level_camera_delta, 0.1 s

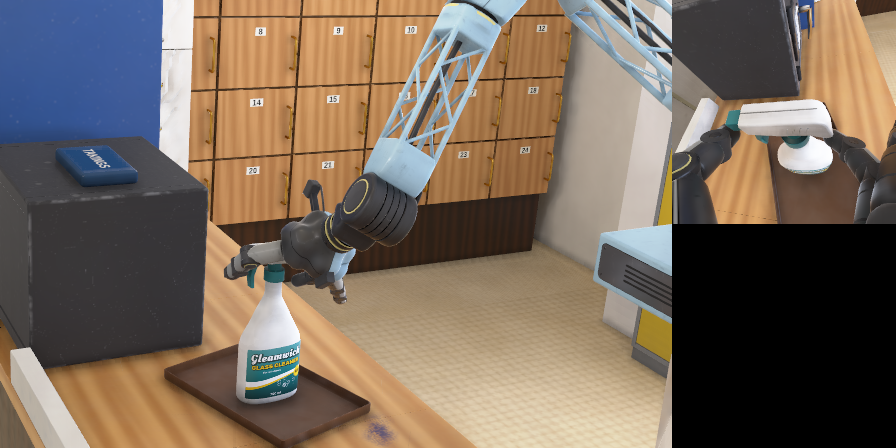R -52 663 1645, -54 62 57, 82 26 51, 100, tips 0 -64 176, 30 123 159, 0 59 178, -30 125 157. Camera 888, 3 33 94, 100 -8 0

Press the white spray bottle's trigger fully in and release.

R500500500500500500496t500503500i500502498m500497500r500500501
